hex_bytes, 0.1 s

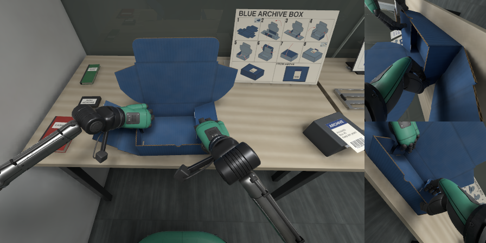R 71 457 272, 11 96 25, -32 -20 93, 39, tips 15 35 123, 21 88 125, 3 92 123, -13 91 121, -28 90 108. L -141 481 387, -10 72 68, -100 -9 -5, 0, tips 14 -37 123, 21 -49 125, 4 -49 124, -12 -49 121, -28 -49 110. Base. Head 0 45. Camera 1293, 0 79 62, 100 0 0

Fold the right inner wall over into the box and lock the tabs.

7EE8037FD8158027FEA878008008008007F08008007F1800800800800800800800800800800800800800FFF800800800800800800800800800800800800800800800800800800800800
